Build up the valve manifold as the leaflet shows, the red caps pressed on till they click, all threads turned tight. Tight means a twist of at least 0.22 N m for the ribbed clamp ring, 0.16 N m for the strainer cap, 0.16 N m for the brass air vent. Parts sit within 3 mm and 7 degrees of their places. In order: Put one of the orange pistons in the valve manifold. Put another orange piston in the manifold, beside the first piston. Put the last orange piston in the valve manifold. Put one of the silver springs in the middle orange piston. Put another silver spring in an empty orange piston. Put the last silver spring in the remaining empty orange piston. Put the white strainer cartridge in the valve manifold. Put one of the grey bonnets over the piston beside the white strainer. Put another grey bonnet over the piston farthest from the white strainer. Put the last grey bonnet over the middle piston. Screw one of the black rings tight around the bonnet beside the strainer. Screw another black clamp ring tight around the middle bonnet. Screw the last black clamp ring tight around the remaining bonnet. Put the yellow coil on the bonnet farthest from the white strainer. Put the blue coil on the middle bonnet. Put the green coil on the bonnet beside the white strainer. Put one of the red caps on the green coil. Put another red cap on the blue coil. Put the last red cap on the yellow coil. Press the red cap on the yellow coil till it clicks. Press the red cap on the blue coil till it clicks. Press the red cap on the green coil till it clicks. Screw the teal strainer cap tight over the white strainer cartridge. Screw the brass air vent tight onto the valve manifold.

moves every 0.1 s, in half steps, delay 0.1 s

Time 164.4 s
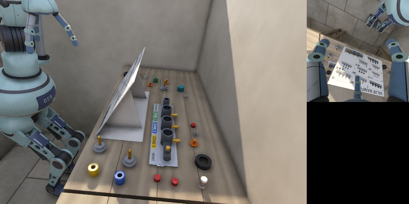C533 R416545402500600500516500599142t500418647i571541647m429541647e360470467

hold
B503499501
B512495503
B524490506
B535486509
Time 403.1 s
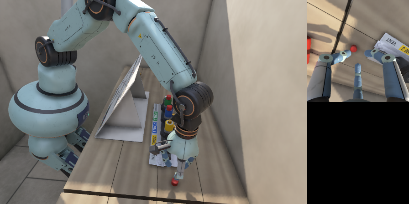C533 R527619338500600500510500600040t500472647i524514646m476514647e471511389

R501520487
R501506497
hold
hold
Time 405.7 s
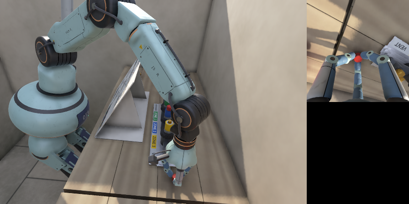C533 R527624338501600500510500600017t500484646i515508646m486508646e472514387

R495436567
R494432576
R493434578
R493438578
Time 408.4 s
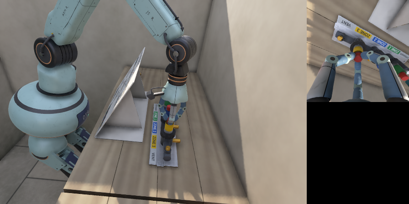C533 R524600379501600500510500600017t500484646i515509646m486508646e460488413

R500498500t500496500i503502500m496502500
R501486502t500494500i504503500m495503500
R501472502500502500500t500494500i505503500m495503500
R498464501t500496500i503501500m497502500
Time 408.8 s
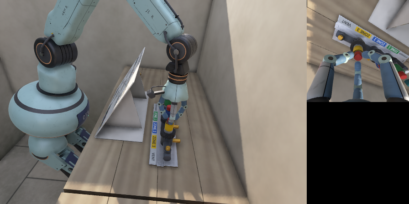C533 R524598379501600500509500600026t500479646i518511646m482511647e459488413

R500466500
R500480500
hold
hold
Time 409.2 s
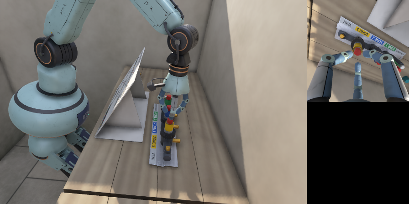C533 R524592379501600500510500599031t500476646i521511646m480512647e457486415

R500500500
Rt500504500i496498500m504497500
hold
R500502500t500504500m504497500
R500506500t500504500i496498500m505498500
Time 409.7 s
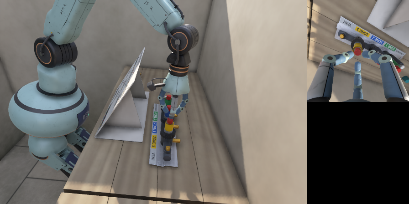C533 R524592379501600500510500599025t500480646i518510646m482510647e457486415

R500506500t500504500i496498500m505498500
R500506500t500504500i496498500m505498500
R500506500t500504500i496498500m505497500
R500506500t500504500i496498500m505497500
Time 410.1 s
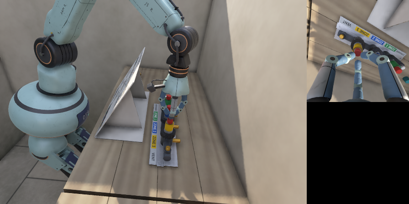C533 R524593379501600500510500599015t500484646i514508646m487508647e457486414

R500506500t500504500i496498500m505497500
R500506500t500504500i496498500m505497499
R500504500t500504500i496498500m505497499
R500508500t500504500i496497500m504497500
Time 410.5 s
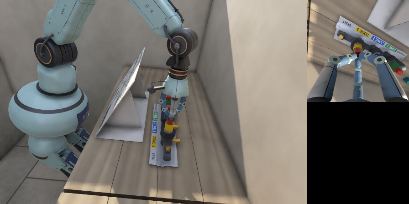C533 R524595379501600500510500599005t500489646i510506647m493504647e458486414

R500514500t500504500i496497500m503498500
R500522500t500505500i495497500
R500528500t500501499i497499498
R500532500t500504498i494498497m506497497
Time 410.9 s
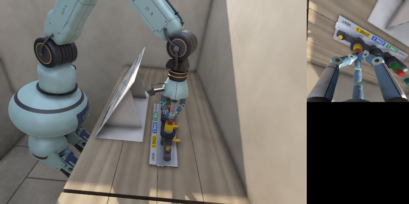C533 R524596379501600500510500599000t500491648i507503647m495503647e459487414

R500534500t500507496i492496495m509495495
R499534498
Rt500507497
hold
